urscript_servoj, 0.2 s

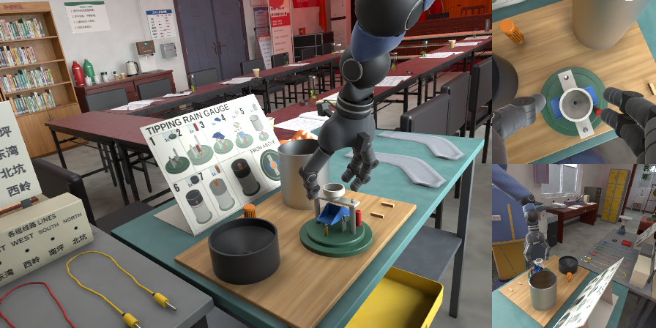R joints 136 -1 -123 117 -48 7 -71, 656 156 140, 36 4 -93, 10 -99 0, 74, tips 0 -49 177, 15 47 178, -15 47 178. Torso joints 543. Camera 62 497 456, 90 -25 -35, -30 -94 -12
servoj([2.3787, -0.0217, -2.1426, 2.0453, -0.8394, 0.1297, -1.2400])
rq_move(132)
set_thumb([0.000, -0.049, 0.177])
set_index([0.015, 0.047, 0.178])
set_middle([-0.015, 0.047, 0.178])
set_torso([0.543])

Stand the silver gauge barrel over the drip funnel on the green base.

servoj([2.3970, 0.0097, -2.1433, 2.0132, -0.8336, 0.1716, -1.3226])
rq_move(56)
set_thumb([0.000, -0.073, 0.177])
set_index([0.015, 0.074, 0.178])
set_middle([-0.015, 0.074, 0.178])
